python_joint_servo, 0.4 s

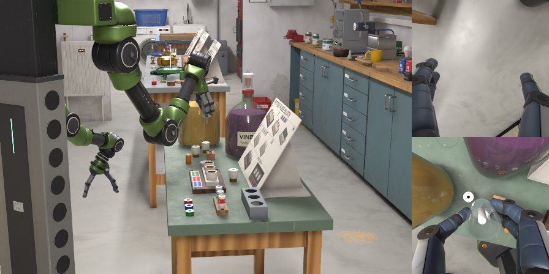R joints 3 31 108 -153 104 -49, 646 -221 928, 20 -15 -97, -56 -83 1, 28, tips 0 -22 144, 12 23 146, -12 23 146. L joints 2 26 45 -20 -106 -31, 531 275 527, 0 0 -100, -88 48 0, 126, tips 0 75 145, 12 -74 147, -12 -74 147. Torso joints 474. Base. Camera -1448 -1492 1415, 83 50 -24, 52 -86 -1
right.servo_j([0.050, 0.537, 1.885, -2.673, 1.808, -0.861])
right.gripper.move(0.028)
right.move_thumb(0.000, -0.022, 0.144)
right.move_index(0.012, 0.023, 0.146)
right.move_middle(-0.012, 0.023, 0.146)
left.servo_j([0.039, 0.454, 0.794, -0.353, -1.852, -0.533])
left.gripper.move(0.126)
left.move_thumb(0.000, 0.075, 0.145)
left.move_index(0.012, -0.074, 0.147)
left.move_middle(-0.012, -0.074, 0.147)
torso.move(0.474)
base.move(0.000, 0.000, 0.000)

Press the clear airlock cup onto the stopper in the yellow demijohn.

right.servo_j([-0.035, 0.811, 1.673, -2.677, 1.865, -0.812])
right.gripper.move(0.014)
right.move_thumb(0.000, 0.004, 0.133)
right.move_index(0.012, 0.001, 0.138)
right.move_middle(-0.012, 0.000, 0.138)
left.servo_j([0.039, 0.453, 0.797, -0.353, -1.853, -0.534])
